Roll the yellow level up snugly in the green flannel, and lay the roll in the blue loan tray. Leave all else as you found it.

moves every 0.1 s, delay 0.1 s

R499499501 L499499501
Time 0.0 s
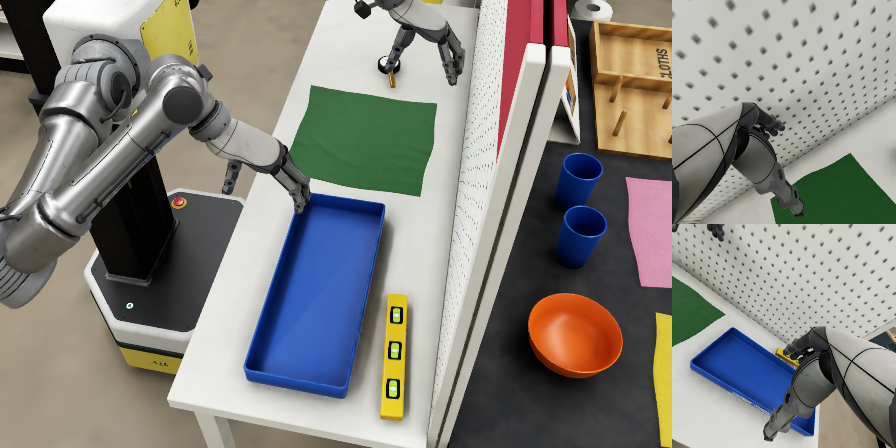C550 R474692427500600500598500480104t509490633i525612635m507613635r489613631e389678382 L543688500500600500402500520104t509510633i525388635m506387635r489387631e516652594

B498497500
B492489500
B484477500
B476466500
B469457500
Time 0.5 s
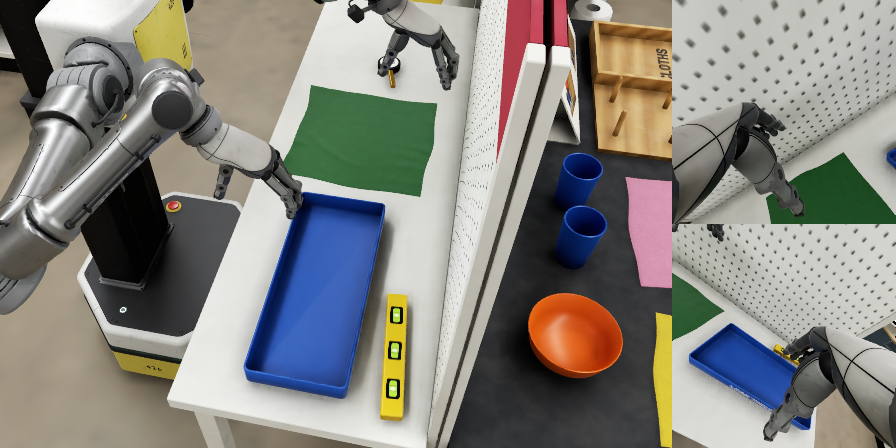C550 R467691421500600500598500480104t509490633i525612635m507613635r489613631e382678375 L536688493500600500402500520104t509510633i525388635m506387635r489387631e509652587

B465451500
B463447500
B463447500
B465450500
B468456500
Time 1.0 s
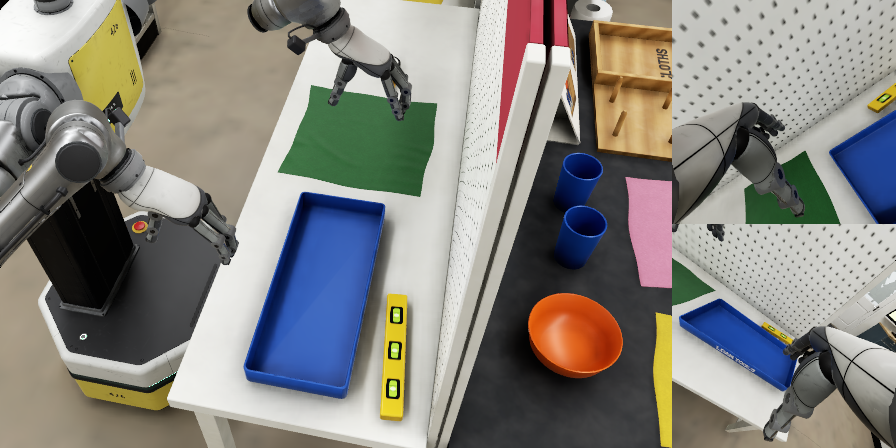C550 R444692398500600501598500480104t509490633i525612635m507613635r489613631e359678353 L512688470500600500402500520104t509510633i525388635m506387635r489387631e485652565

B474464500
B482474500
B491486500
hold
hold
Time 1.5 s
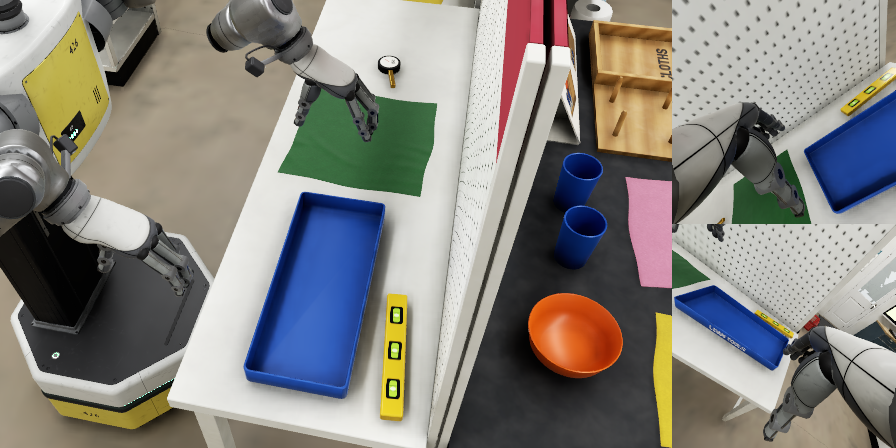C550 R434692389500600500598500480104t509490633i525612635m507613635r489613631e349677344 L502688461500600500402500520104t509510633i525388635m506387635r489387631e475652556

hold
hold
hold
hold
hold
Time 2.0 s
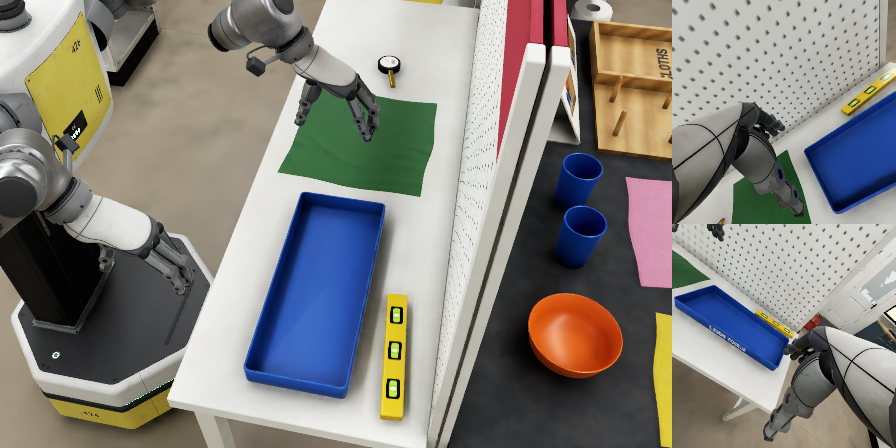C550 R434692389500600501598500480104t509490633i525612635m507613635r489613631e349678344 L502688461500600500402500520104t509510633i525388635m506387635r489387631e475652556

hold
hold
hold
R515504500t500502501i500498501m500498500r500498500 L503506524498500497500t500498501i500502501m500502500r500502500
R533509500500499500500t501505501i500495501m500494500r500495500 L507513547497501495500t501495501i500506501m500506500r500506500
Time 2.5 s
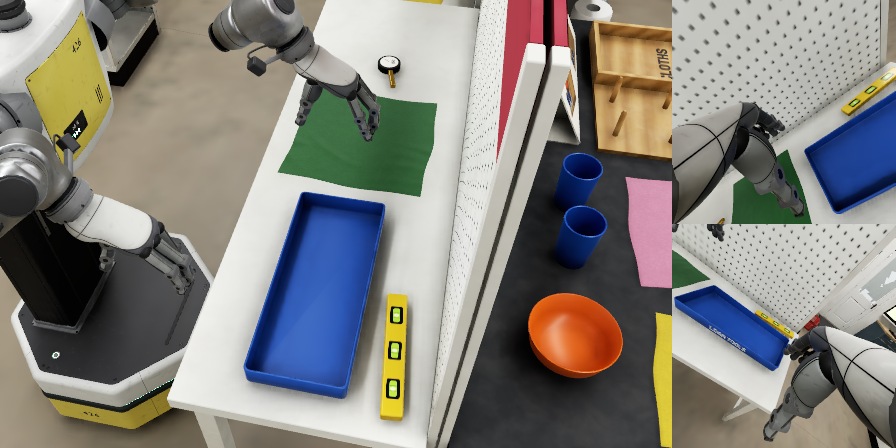C550 R436692388500600501598500480104t509490633i525612635m507612635r489613631e350676344 L502689464501600500402501520104t509510633i525388635m507388635r489387631e475653559

R546512501499498499500t501508500i500492500m500491500r500491500e529489500 L510517562496501494500t501492500i500509500m500509500r500509500
R551514499t502510500i500492499m500490500r500490500e543513499 L509517561496501494500t502490500i500508499m500510500r500510500
R554516497500498498500t502510500m500490500r500489500 L508518557497501494500t502490500m500510500r500510500
R554517497t502510500i500494499m500489500r500489500 L508517556497501495500t502490500i500505499m500511500r500510500e481518560
R554516499500498498500t502510500i500493500m500489500r500489500 L508517558497501495500t502489500i500507500m500511500r500511500e475515561
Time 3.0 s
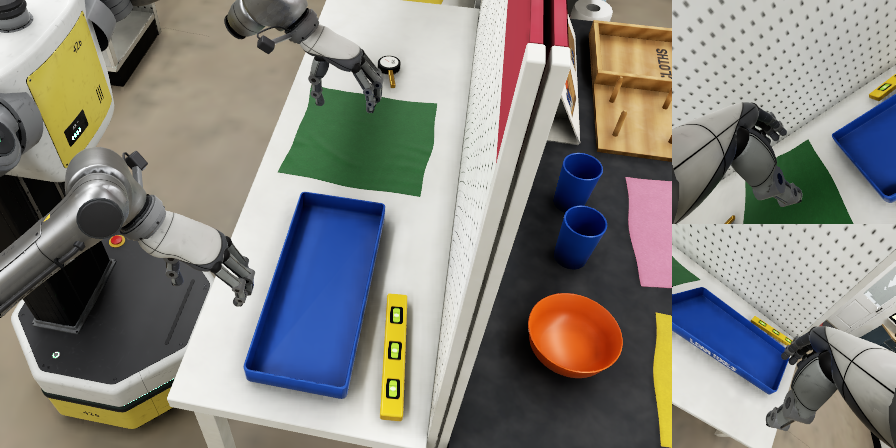C550 R462700387500600500599500483078t511505634i525600635m506597635r489597631e370680344 L508698493512599493403514522078t511495634i525400635m506403635r489402631e470663592

R554515500t502511500i500490500m500489500r500489500 L508517560496501494500t502489500i500510500m500511500r500511500e469515561
R554516500499498498500t501509500i500489500m500495500r500495500 L508518559496501494500t502489500i500511500m500511500r500511500
R554516499t501504500i500494500m500495500r500495500 L509517558497501494500t502490500i500511500m500511500r500511500
R554516498499498498500t500503500i500495500m500497500 L509517558497501494500t501491500i500511500m500511500r500511500
R554516498t500503500 L508517558496501494500t501492500i500511500m500505500r500505500
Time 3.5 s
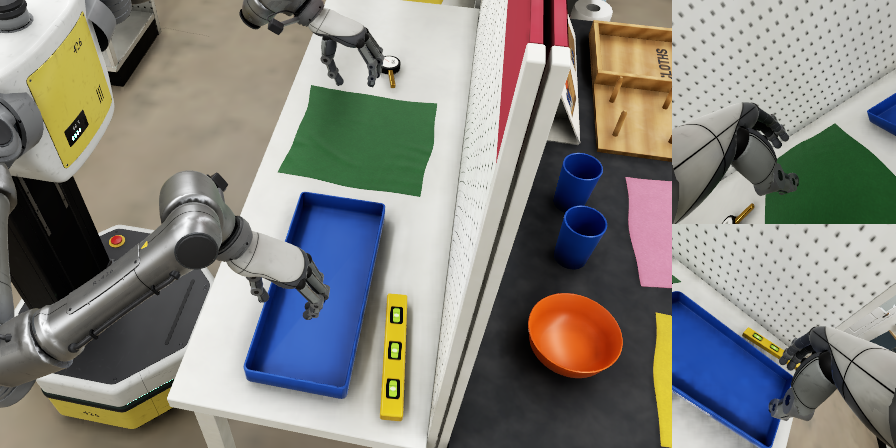C550 R490708386501600500599499486055t513516634i525587635m506586635r489586631e393690351 L513707523523596487406526523045t514479634i525417635m506420635r489420631e451670622

R554517498499499497500t501516498i500490499m500495499 L508518558496501494500t500498500i500505500m500504500r500504500e453502541
R553518498499499497500t499500500i500499500m500499500e539515523 L509517558496501494500t500498500i500504500e453498535
R552520498500498498500e538515525 L509517557496501494500t500498500m500502500e455495529
R550525498500498498500e535514525 L509518557496501494500t501485497i499508499m500505499
R541534498e525515521 L509518557496501494500t500499500i500501500m500501500
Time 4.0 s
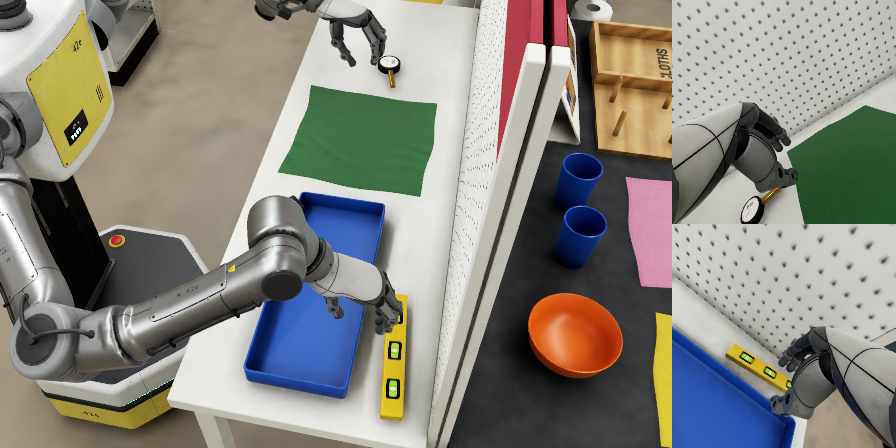C550 R517719385502600501599498490050t513518634i525585635m506584635r489586631e412696362 L519716552533592480410537522031t515472634i524425635m506425635r489424631e426668640

R529540498e517518517 L508516554496501495500m500499500
R515528498e509515511 L504510535498500497500
R505512499 L500504513
hold
hold
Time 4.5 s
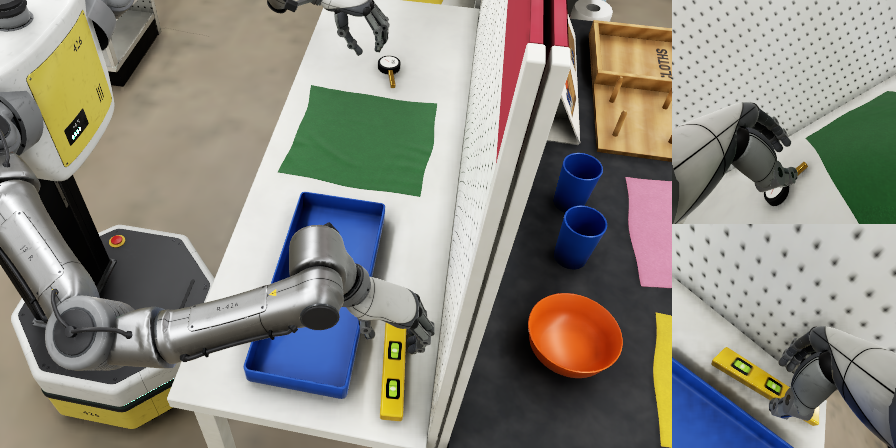C550 R525730384503600500599497490051t513517634i525585635m506584635r489586631e417701366 L521721567537590477412542522033t515474634i525425635m506424635r489424631e417667644

hold
hold
R498498500 L498498499
hold
hold
hold
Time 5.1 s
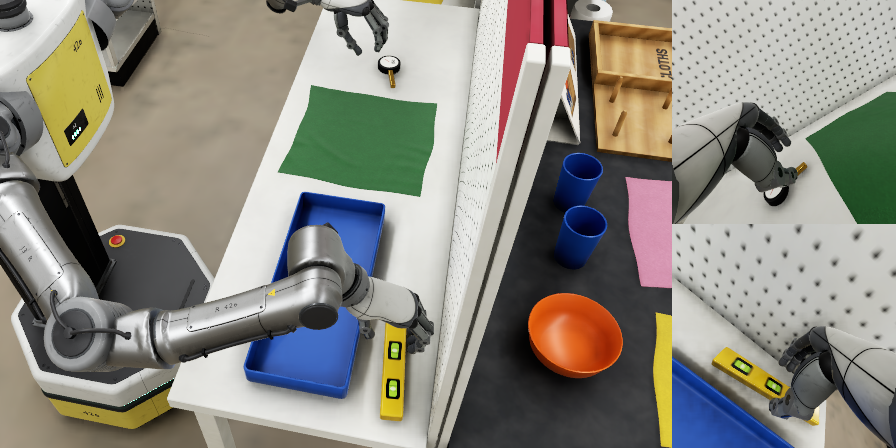C550 R525730384503600500599497490051t513517634i525585635m506584635r489586631e416701366 L521721566537590477412542521034t515474634i525425635m506424635r489424631e417667644

R505510499t500501500i500499500m500498500r500498500
R509521499499500500500t501505500i500495500m500495500r500495500
R506527499t501508500i500492500m500491500r500492500
R501523500t502511500i500489500m500490500r500490500
R498515500i500496500m500495500r500495500
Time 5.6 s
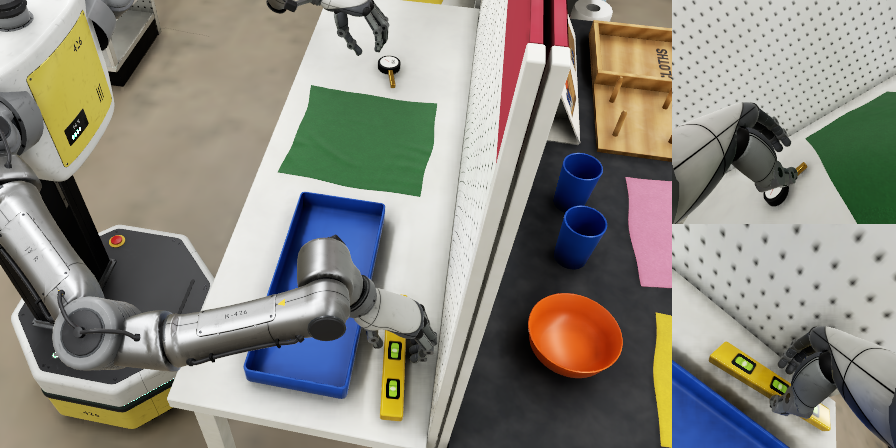C550 R528739384503600499599497490036t514524634i525577635m506576635r489578631e417704368 L521721566537590477412542521034t515474634i525425635m506424635r489424631e417667644

R498507500t500498500i500496500m500496500r500495500
Rt500505499i500497499m500497499r500495500
R499502500t502521494i499488497m500493497r500497499
Rt504537487i498482494m500491496r500495499
Rt504540484i498480493m500490496r500494498
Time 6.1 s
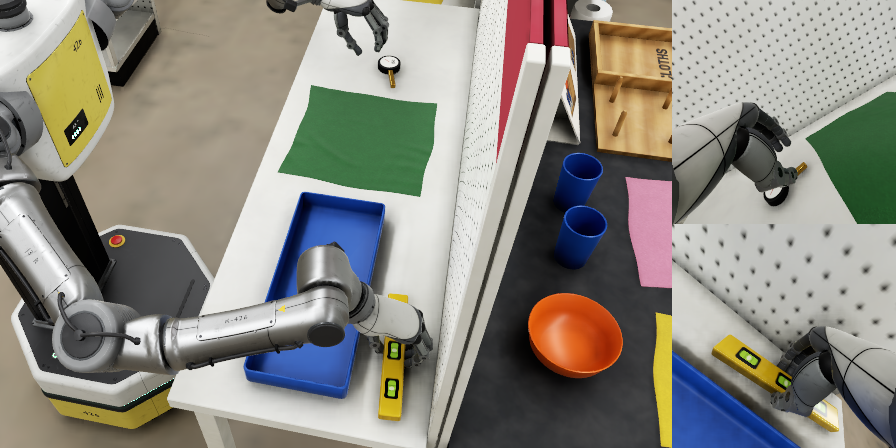C550 R527741384503600499599497490030t515527634i524573635m507573635r489573631e417706368 L521721566537590477412542521034t515474634i525425635m506424635r489424631e417667644

Rt504539485i498479493m500488496
Rt504538485
R499496499t504538485
R499479500t504536487i498481494m499489497
R499460504t503532489i498483495m499490497r500495499
R497455521t502528491i499485496m499491498e510483503
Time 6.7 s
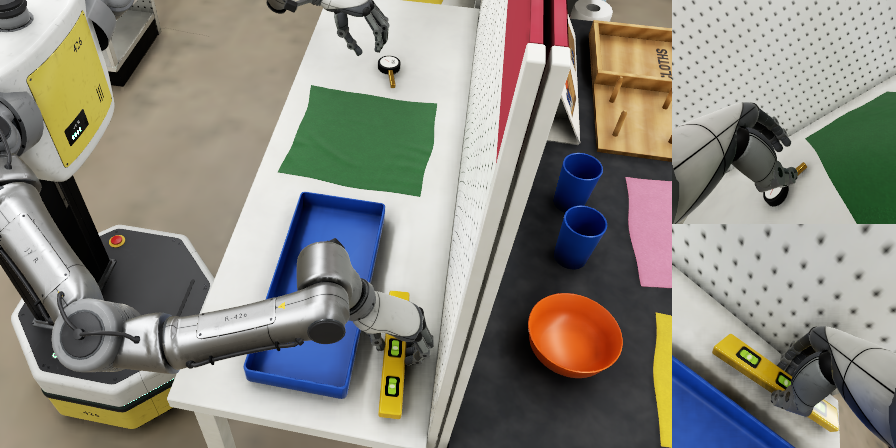C550 R528734384503600499599497489030t515527634i524573635m506573635r489573631e418702368 L521721566537590477412542521034t515474634i525425635m506424635r489424631e417667644

R495464540500501500500t502525493i499487497m500493498r500496499e513489508
R494481554t501522494i499488497e515496512
R494493561500502500500t501520495i499490498m500494498e517500516
R492500563t501518495i500491498m500495498r500497499e518505519
R492499563500502500500t501520495i500490498m500494498
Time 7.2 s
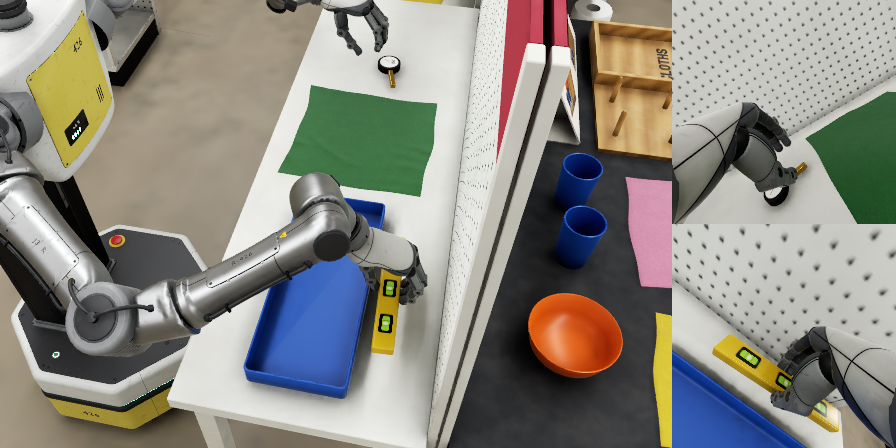C550 R525725411504600499599496487031t515526634i525573635m507573635r489573631e425700373 L521721566537590477412542521034t515474634i525425635m506424635r489424631e417667644

R492500562t501524493i499488497m500493498r500496499
R492499562501501500500t502527492i498486496m500492498
R492500562501501500500t502527491m499492497e524503531
R492499562500502500500t502527492e525503535
R492500562t502526492e525502538
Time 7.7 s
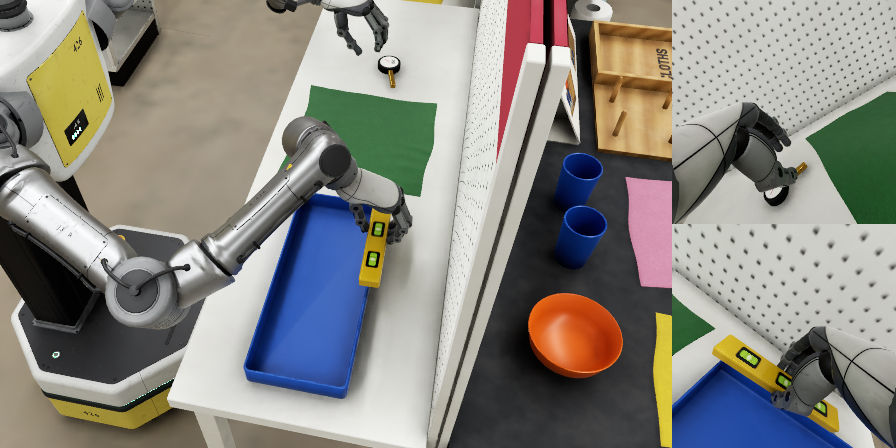C550 R521726443504600499599496484030t515527634i524573635m506573635r489573631e436701387 L521721567537590477412542521034t515474634i525425635m506424635r489424631e417667644

R492499562500502500500t502526492e524500540
R492500562t502526492e523498542
R492499562500501500500t501526492i499487496e522491542
R492499562500501500500t501526492m500493498e521484542
R492499562500502500500t501526492e520476543
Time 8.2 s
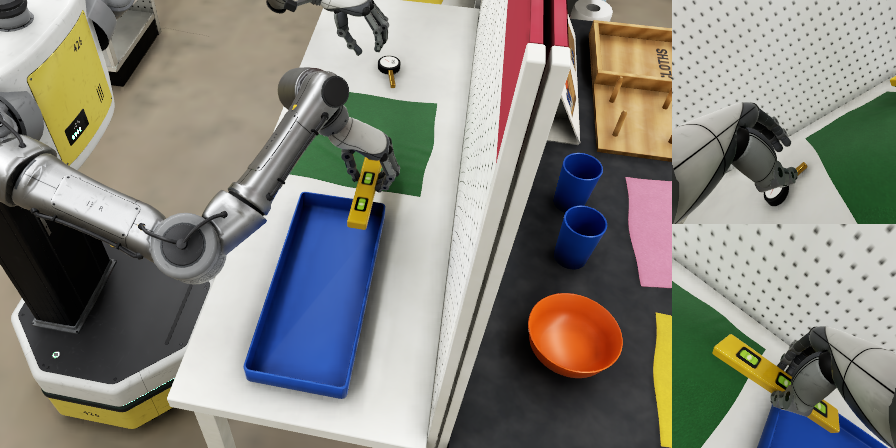C550 R518726475504600499598496481030t515526634i524573635m506573635r489573631e447697407 L521721567537590477412542521034t515474634i525425635m506424635r489424631e417667644

R492500562t501526492e518479548
R492499561501502500500t501526492e515478549
R492500561t501526492e512480552
R492501560500501500500t501526492e509475553
R492511556500501500500t501526492e505479551
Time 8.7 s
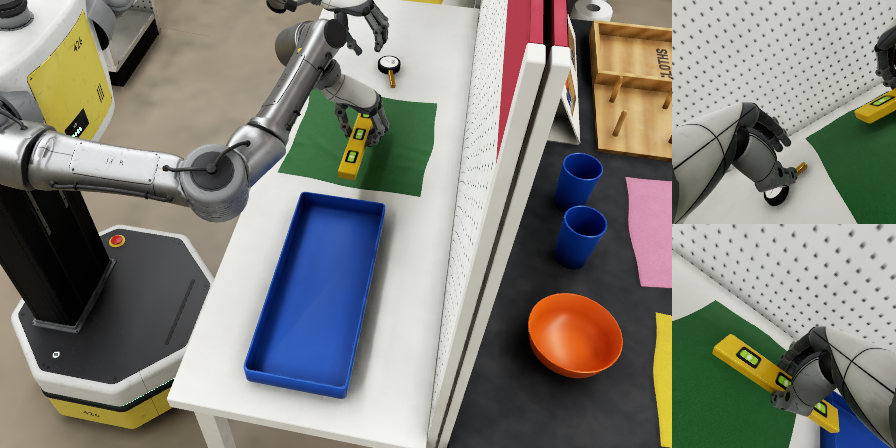C550 R515727508503600498598497478030t515526634i524573635m506573635r489573631e455685433 L521721567537590477412542521034t515474634i525425635m506424635r489424631e417667644

R493521547t501526492e501493545
R495531528501501499500t501526492e499510529
R498534510t501526492
R499523499t501526492
Rt501526492
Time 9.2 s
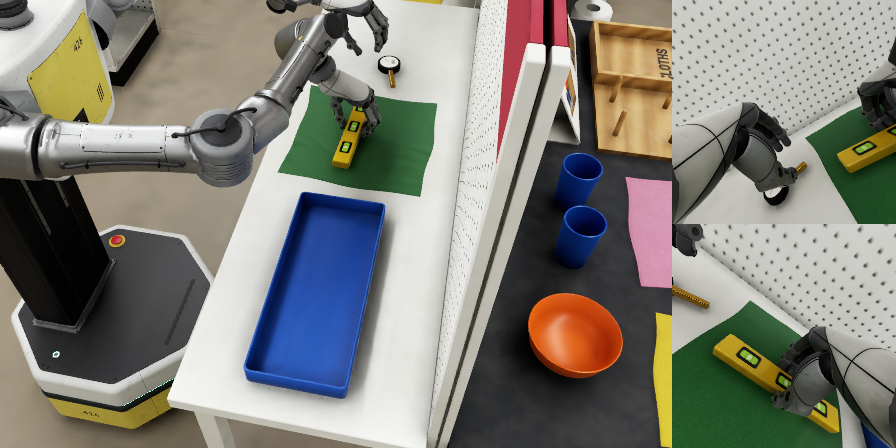C550 R513741521503600499597497476030t515526634i524573635m506573635r489573631e455687445 L521721566537590477412542521034t515474634i525425635m506424635r489424631e417667644

Rt501526492
Rt500526492
Rt500526492
Rt500526492
Rt500526492
R499500498t500526492
Rt500526492
Rt500526492
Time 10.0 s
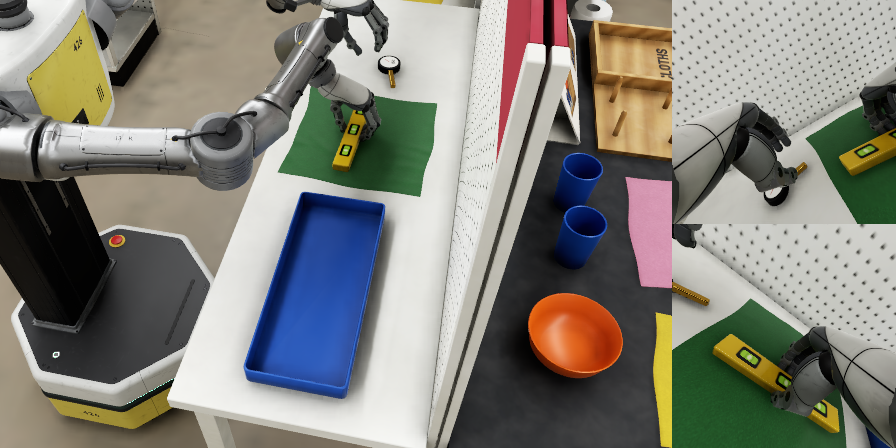C550 R513741521503600499597496477030t515526634i524573635m506573635r489573631e455687445 L521721567537590477412542521034t515474634i525425635m506424635r489424631e417667644

Rt500526492
Rt500526491
Rt500514497i500493499m500496499r500498499
R499500500t500499500i500499500m500499500r500499500
Ri500501500m500501500r500501500
R499499499
Rt500501500i500501500m500502500r500502500
Rt500499500i500501500r500502500
R499492499t499496500i500505500m500505500r500505500 L495499496500500501500
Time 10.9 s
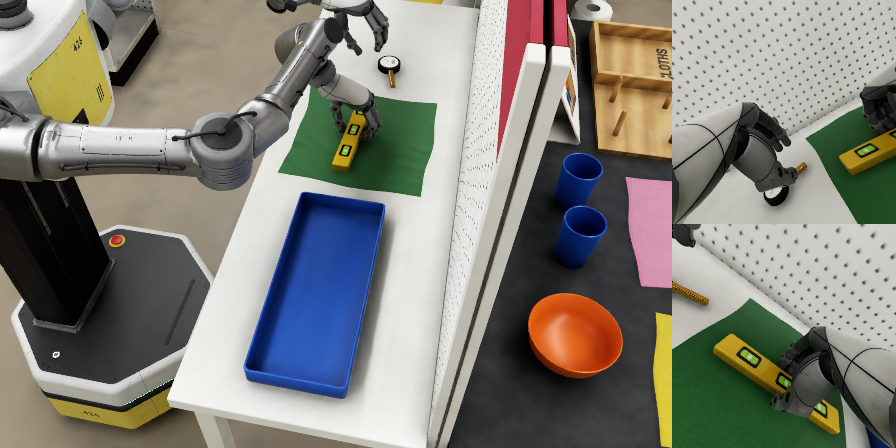C550 R513741521503600499597496477035t514524634i524575635m506575636r489575631e455687445 L521721567537590477412542521034t515474634i525425635m506424635r489424631e417667644

R498481499t499494500i500507500m500507500r500507500 L488502489502500505500
R491476494501500500500t499496500i500505500r500506500 L480505482503500509500
R479480487502500500500t500499500m500503500 L474506478504500511500
R470488480503500499500 L472507476505500512500
R466494477503500499500e499494467 L471508475505500513500
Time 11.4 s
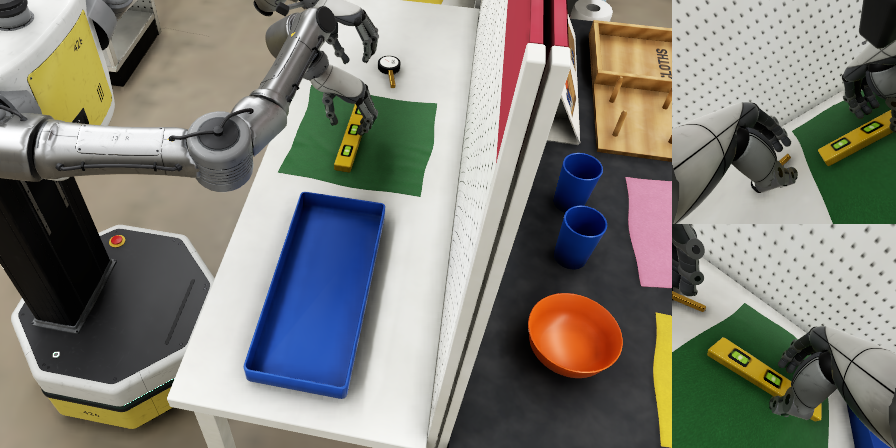C550 R506733516505600501597496476046t513519634i524581635m506582636r488582631e455683437 L511724558523595481407527523034t515474634i525425635m506424635r489424631e421665642

R465498477504500500500e498492466 L472509475505500514500
R464500477504500501500e496499468 L472509476505500514500
R464502477503500501500 L475514479504500512500
R466504477503500501500 L481521484503500509500
R473512482502500501500 L488528490502500506500
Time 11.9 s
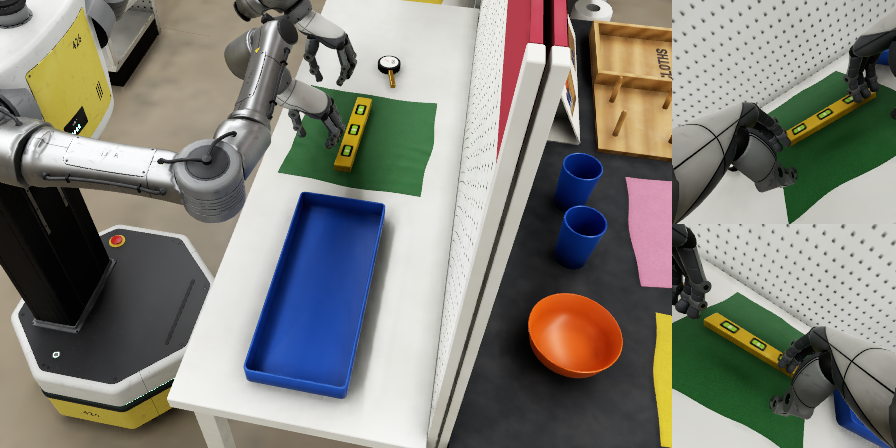C550 R489733505506599508597496476046t514520634i524581635m506582636r488582631e453683420 L497732548502599488403505524034t515474634i525425635m506424635r489424631e429667638

R485519491 L495526495
R494519497 L498519498
R497511499 L499509500
hold
hold
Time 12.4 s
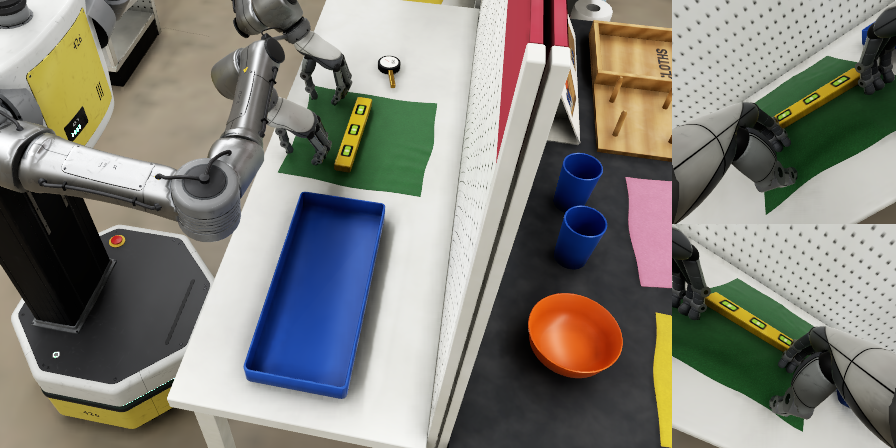C550 R485740503505599509597497476046t514520634i524581635m506582636r488582631e452687417 L496740547500599489403503524034t515474634i525425635m506424635r489424631e432672637

hold
R500502500501500500500t501504500i500497500m500496500r500496500 L498502500
R500505500t501506500i500495500m500495500r500495500 L496505500501500500500
R500506500m500495500r500495500 L496506499
R499505500t500505499m500498499 L498505499
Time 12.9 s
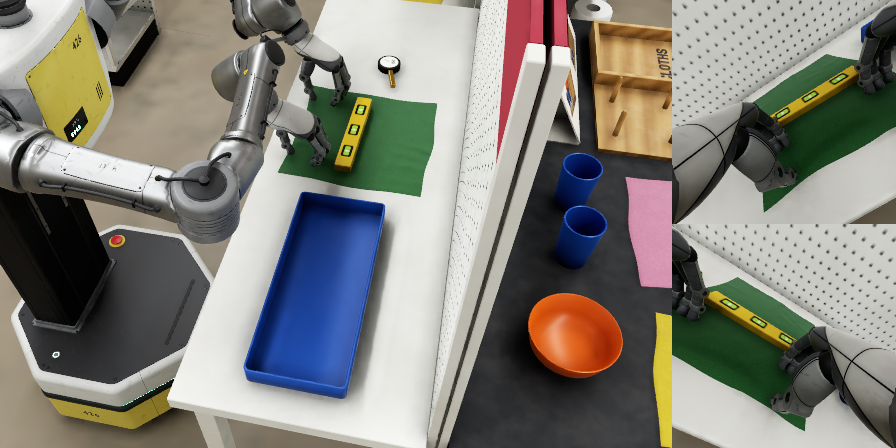C550 R486742503505599510597498476036t514525634i524577635m506577636r489577631e452688417 L495742547500599489403503524034t515474634i525425635m506424635r489424631e432674637

R498503499t501516496i500492498m500495498r500496500
R498502499t500501500i500499500m500499500r500499500 L499502500
Rt500506499i500496499m500497500r500496500
Rt498492502i500504501m500501501r500502500
Rt499493502
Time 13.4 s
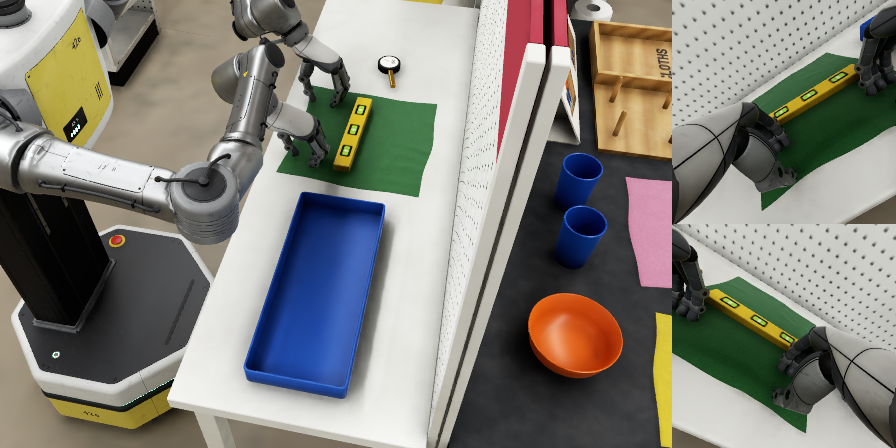C550 R485742503505599510597497476025t516532633i524573635m506574634r489574631e452688417 L495742547500599490403502524033t515474634i525425635m506424635r489424631e432674637

R499502500t499498501i500499501m500499501r500497500 Lt500498500i500503500m500503500r500504500
Rt500501501m500497501 Lt501496500i500504500m500505500r500505500
R499503500t500502501i500495500m500496501r500495500 L500503500i500504500r500505500
Rt500503501i500495500m500496501r500495500 Li500504500m500505500r500505500
R499504499t501503500i500495500m500495500r500495500 Lt500497500i500504500m500505500r500505500
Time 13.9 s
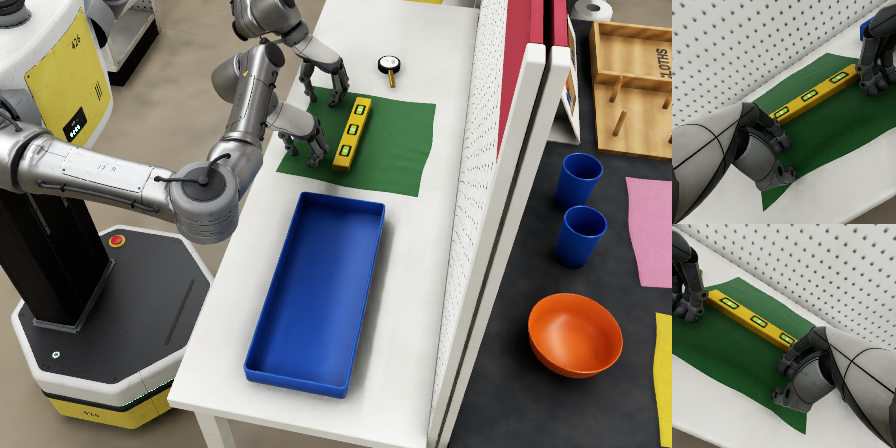C550 R485742503505599510597498476023t515532634i524570635m506571635r489570631e452688417 L495742547500599490403503524026t515471634i525429635m506429635r489429631e432674637

Rt501505500i500495500m500495500r500495500 Li500504500r500505500
Rt501505500i500495500m500495500r500495500 Li500504500m500505500r500505500
Ri500495500m500496500r500495500 Lt500497500i500504500m500505500r500505500
Rt501504500i500495500m500496500r500495500 Li500505500r500505500
Rt501504500i500494500m500496500r500495500 Lt500497500i500505500m500504500r500505500
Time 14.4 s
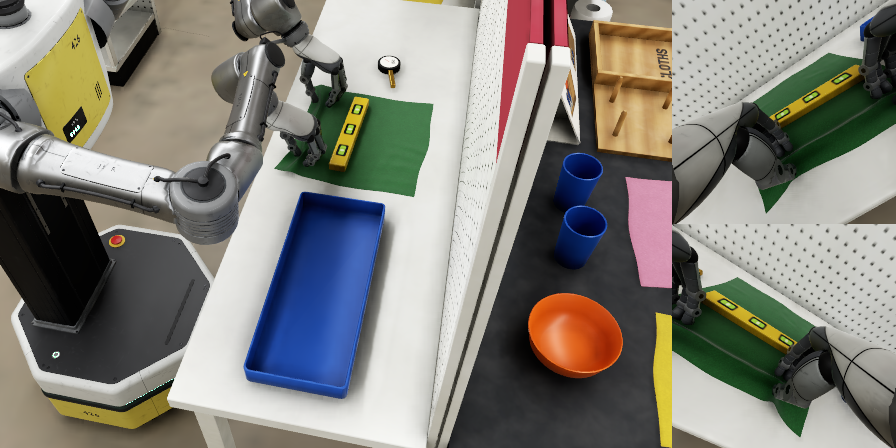C550 R485742503505599510597498476010t516537634i525562636m506565635r489562631e452688417 L495742547500599490403503524016t516468634i525436635m507435635r489437631e432674637

Rt501504500i500494500m500496501r500495500 Lt500497500i500505500m500504500r500505500
Rt501504500i500494500m500496501r500494500 Lt500497501i500505500m500504501r500505500
Rt501504500i500494499m500496500r500494500 Lt500497501i500505500m500504501r500505500
Ri500494499m500496501r500494500 Lt501496501i500505500m500504501r500506500
Rt501504500m500496501 Lt501494500i500505500m500505500r500505500
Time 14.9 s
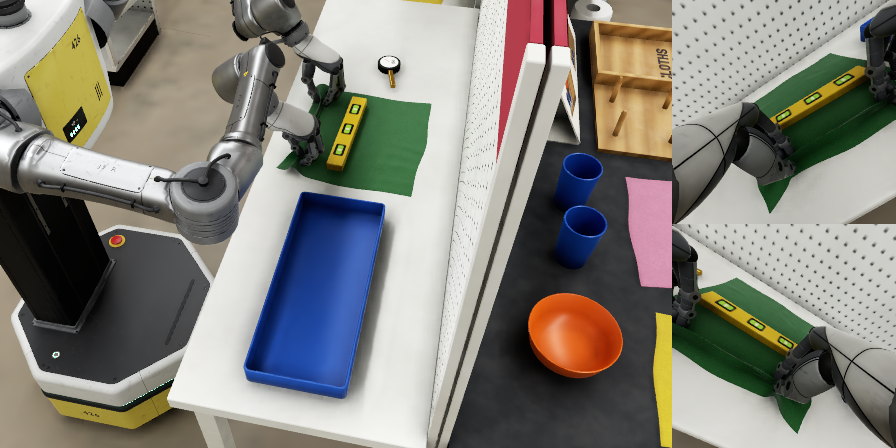C550 R486742503505599510597497476000t517542634i525556636m506558635r489553632e452688417 L495742547500599490403503524006t516464635i525443636m507441636r489445632e432674637

Rt500499500m500496501 Lt501494500i500506499m500506500
Rm500496501 Lt501494500m500505500
Rt500500499m500496500 Lt501494500m500505500
Rt501509497i498495498m500500499 Lt501496500i499502500m500502500
Rt503525490i496487494m500496497 Lt502482494i497510496m499505498
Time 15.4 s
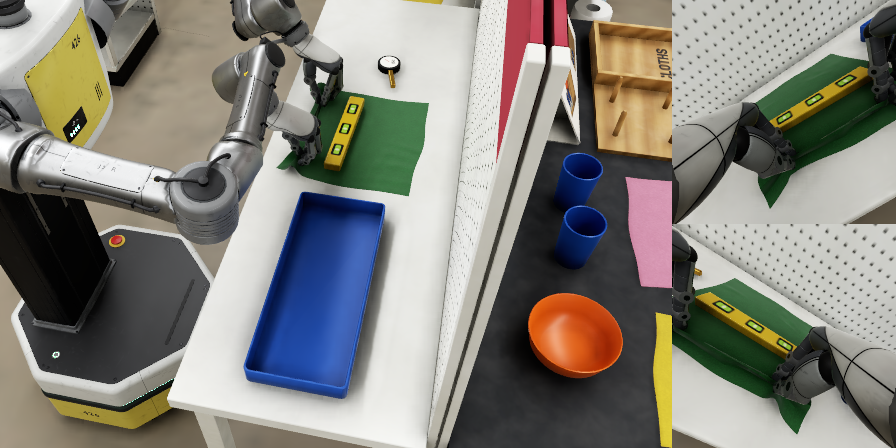C550 R486742503505599510597497476000t517541634i525554636m506553635r489551632e452688417 L495742547500599490403503524000t517459636i526446636m507446636r489448632e432674637

Rt505538482i494480490m499492495 Lt504467485i495518492m499510495
Rt505540479i494476488m499490495 Lt506457476i493524487m499513492
R501497499t505539479 L501496500500500500500t506458477m499513493
R504485497500501499500t505538479i493476488 L505483500500501500500t506459477
R510476495501502500500t505538479 L514472497500502501500t505460478
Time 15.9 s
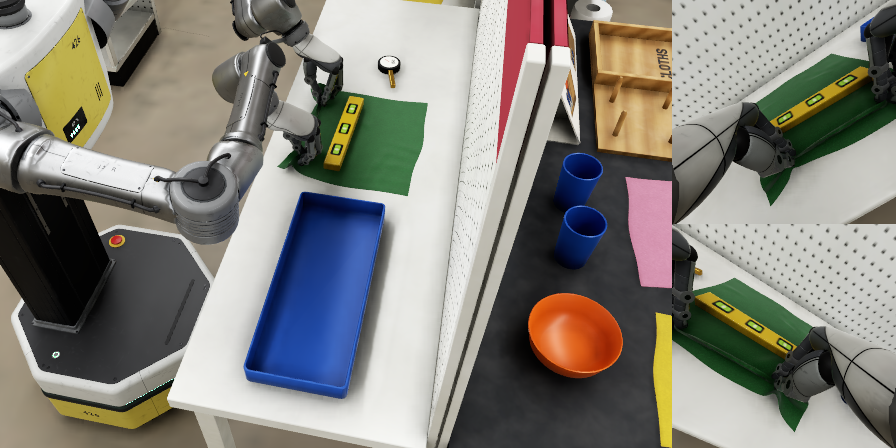C550 R487740502505599509597498476000t518546634i526555636m505553634r489551632e452687417 L497740547500599489403503525000t517456634i526446636m505448635r489449632e432673637

R517472492501502502500t505537479 L522469494501501503500t505460478
R526476491501501505500t505537479 L530474491502501505500t505460478
R532483490502500507500t504534482i493477489m501492496e499497496 L536481490502500507500t505461478i492525487
R534492490503500509500t505537479i493475487m501491495 L538492490503500509500t505461478
R535503489504500512500t505537479m500491495 L538504489503500512500t505461478
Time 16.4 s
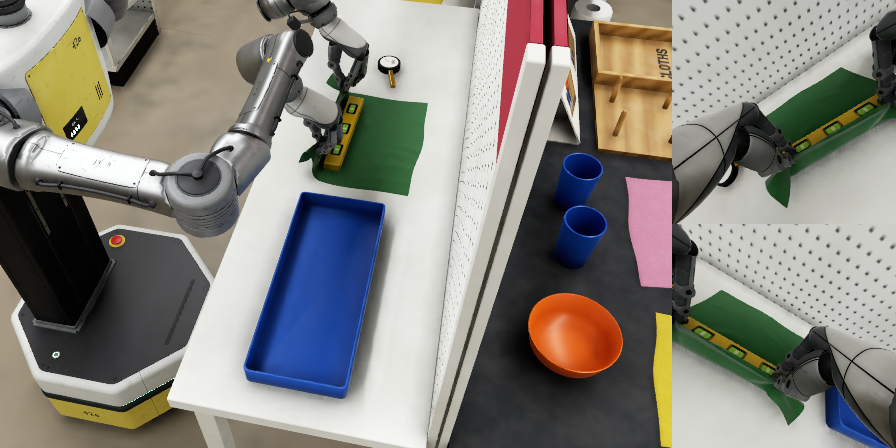C550 R499730499495599512596508474000t518546634i526555636m507553634r489551632e452682415 L512729543489599492404491526000t517456634i526446636m506447635r489449632e443668629

R528510491504500513500t505538479m498490494 L531512491504500512500t505461478
R518513494503500511500t505537479 L520515494503500510500t505461478
R508511497502500506500t505537479 L508512497502500506500t505461478
R501505498501500502500t505536480 L501506499t505461478
R499500499t505536480 Lt505461478
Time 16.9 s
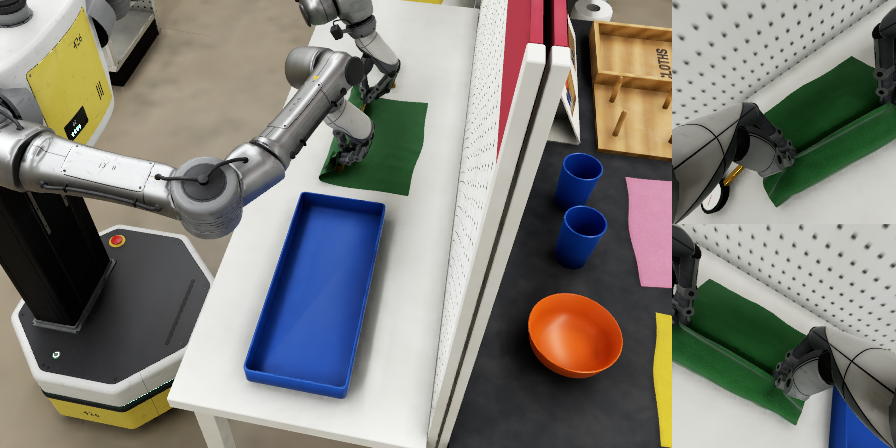C550 R508735496479596516594524475000t518548633i526556636m504552633r489551632e452685417 L521735540473596496407475526000t518455634i526446636m506447635r489449632e454671619

Rt503529485i493477489m502494497 L499499500t505461478
Rt502521490i494481492m502496498 Lt505461478
Rt501515494i495485494m501497499 Lt505461478
Rt501515494i494485494 Lt505461478
Rt501515494 Lt505461478
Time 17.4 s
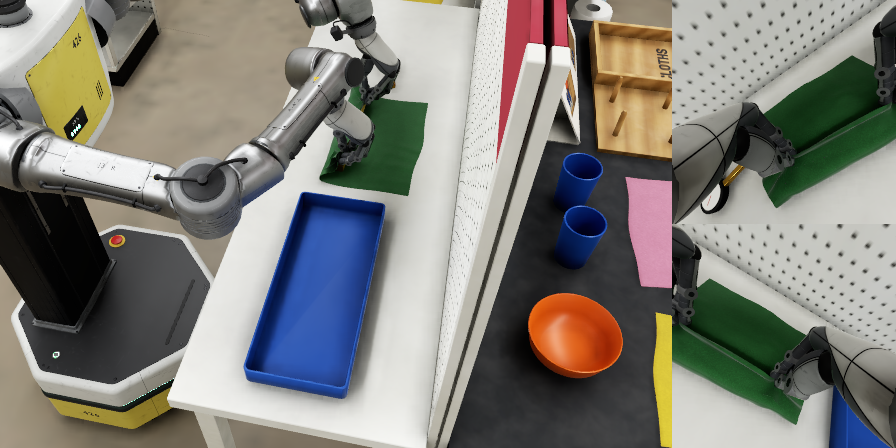C550 R508735496480597517594524475000t518548633i527556636m506553634r489551632e452685417 L521735540474596496406476526000t518455634i526446636m506447635r489449632e454671619

Rt501515494 Lt505461478
Rt501516493 Lt505461478
Rt501516493 Lt505461478
Rt501516493 Lt505461478
Rt501516493 Lt505461478
Rt501516493 Lt505461478
Rt501516493 Lt505461478
Rt501516493 Lt505461478
Rt501516493 Lt505461478
Rt501516493 Lt505461478
Rt501516493 Lt505461478
Rt501516493 Lt505461478
Rt501516493 Lt505461478
Rt501516493 Lt505461478
Rt501516493 Lt505461478
Rt501516493 Lt505461478
Rt501516493 Lt505461478
Rt501516493 Lt505461478
Rt501516493 Lt505461478
Rt501516493 Lt505461478
Rt501516493 Lt505461478
Rt501516493 Lt505461478
Rt501516493 Lt505461478
Rt501516493 Lt505461478
Rt501516493 Lt505461478
Rt501516493 Lt505461478
Rt501516493 Lt505461478
Rt501516493 Lt505461478
Rt501516493 Lt505461478
Rt501516493 Lt505461478
Rt501516493 Lt505461478
Rt501516493 Lt505461478
Rt501516493 Lt505461478
Rt501516493 Lt505461478
Rt501516493 Lt505461478
Rt501516493 Lt505461478
Rt501516493 Lt505461478
Rt501516493 Lt505461478
Rt501516493 Lt505461478
Rt501516493 Lt505461478
Rt501516493 Lt505461478
R499499499t501513494i495488495m501498499r500502500 L500499499t505465481i493522489m500510494r500498500
R501499498t499500498i497498498m501507501r500509500 L501499499t501483491i497507496m500498497r500491500
R502499498t497485501i499514501m501514501r500520500 L502498499t498508499i500488500m500488499r500478502
R503499498t496478501i499517499m501520501r500525502 L503498499t497519500i500481500m499483500r500478500
R503497499500500499500t496478502i499520500m500519501r500516500 L503497498500500499500t496522501i500480500m499482501
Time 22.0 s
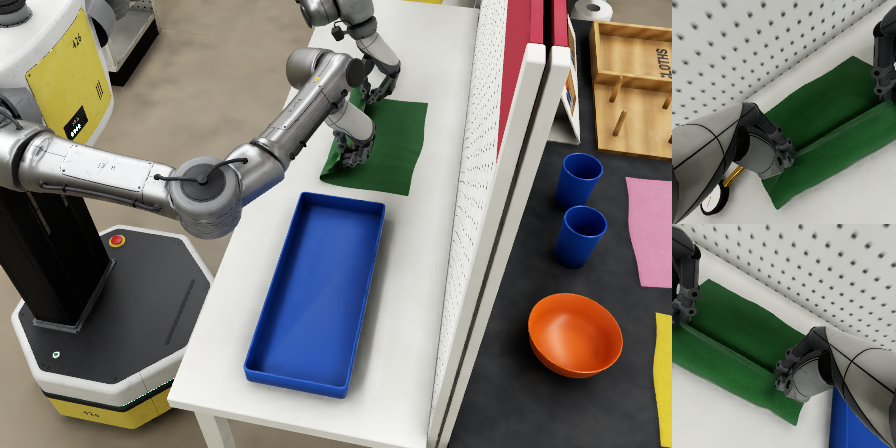C550 R509735496480597516594524475005t517541633i526563636m506562634r489565632e452685417 L522735540474596496406476525000t518456632i526440635m507440634r489434633e454672618

R502494499500500497500t498489500i499510499m500511501 L502495498500500497500t497515501i499486500m500486501
R501491499499500495500i499503500m500504501 L501491498499500495500t499505500i499495499m500493500
R500488499498500493500i500499499 L500488499498500492500m500498500
R505488498498500492500 L505488498498500491500t500499500i500501500
R516493495498500492500 L515493495498500492500e503502497
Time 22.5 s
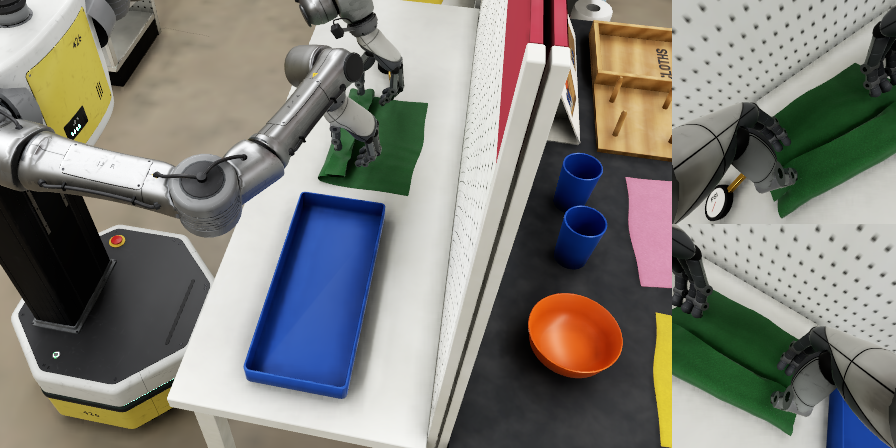C550 R511732496487598515595516475034t514525634i525576635m507576636r489576632e452682416 L524732540482598495405484526035t514475634i525424635m506424635r489424632e453671620

R528498492498500493500 L526497491498500493500e511506488
R537501490498500493500 L534500489498500493500e515510483
R539502489498500492500 L536503489498500492500e515514483
R538507490498500491500 L534508489498500491500e514516484
R530513492499500492500 L526514492498500492500e511518486
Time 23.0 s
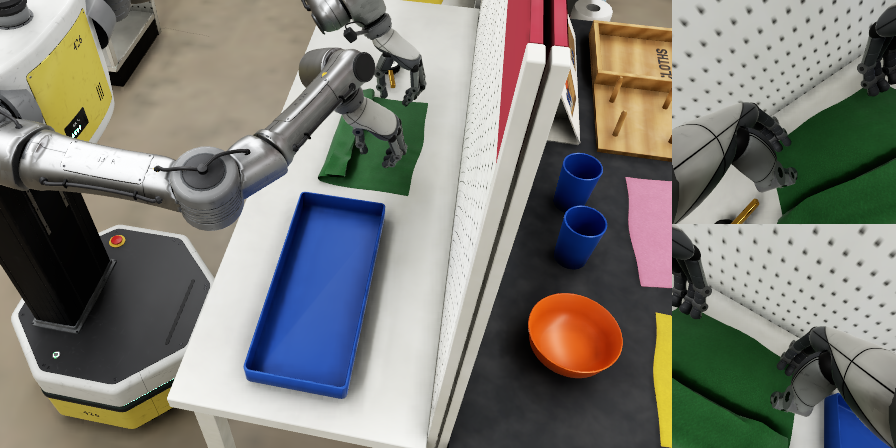C550 R528732491500599511597503474034t514525634i525576635m507576636r489576632e453682420 L540732535494599491404497526034t514474634i525424635m506424635r489424632e459675613

R517523495 L513522495
R506522498 L503520498
R499514500 L499512499
R498503500500500499500
hold
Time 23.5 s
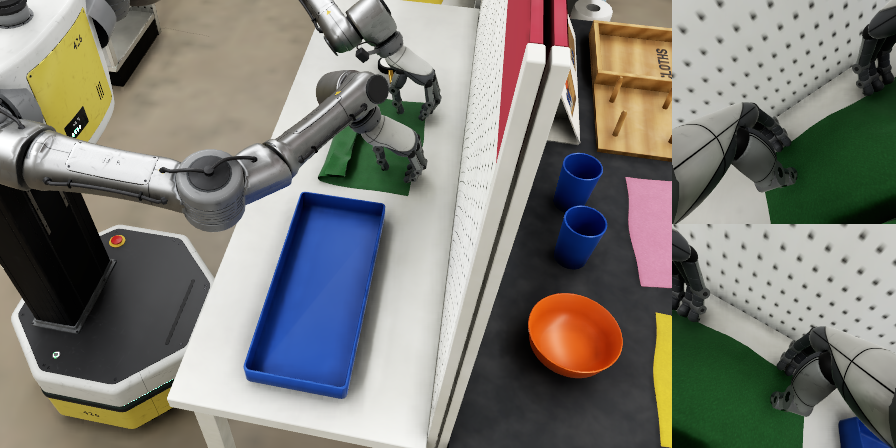C550 R535741490504599510597498474034t514525634i525576635m507576636r489576632e453686422 L545740534499599490404502526034t514474634i525424635m506424635r489424632e460681611

hold
hold
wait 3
R498501500 L499502500
R498504500 L499504500
R498506500 L499506499
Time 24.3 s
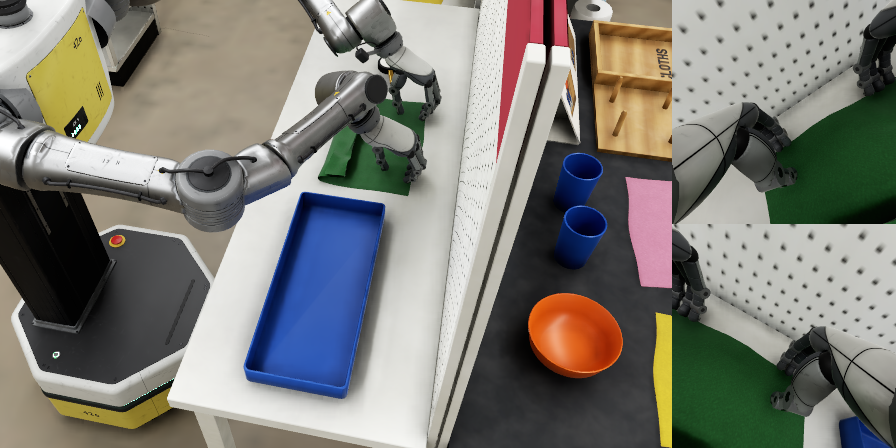C550 R534741490505599510597498474034t514525634i525576635m507576636r489576632e453687422 L545741534500599490404503526034t514474634i525424635m506424635r489424632e460682611

R498505499 L499505499
R498504499
hold
L499503499
Rt500503500i499499500m500499500r500498500
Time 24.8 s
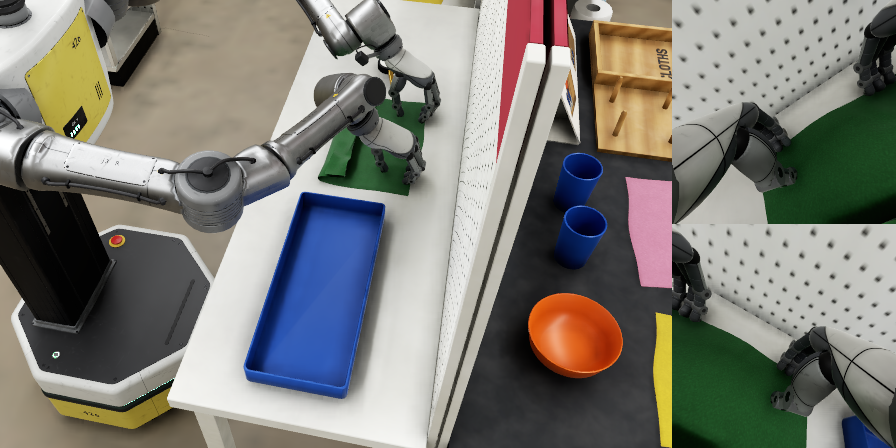C550 R534742490505599510597497474034t515526634i525576635m507576635r489576632e453687422 L545742534500599490404503526034t515474634i525424635m506424635r489424632e460683611

Rt501510498i499495499m500497499r500495500 Li500502500m500501501r500502500
Rt502523494i499488497m500493498 Lt501497500i500505500m500504500r500505500
Rt504534487i498481494m499489497 Lr500505500
Rt503531486i498482494m499490497r500497500 Li500505500m500504500r500505500
Rt501520491i499487496m500491498r500496500 Lt500497501i500505500m500504501r500506500
Rt500513494i499488496m500494499r500495500 Li500505500m500504501
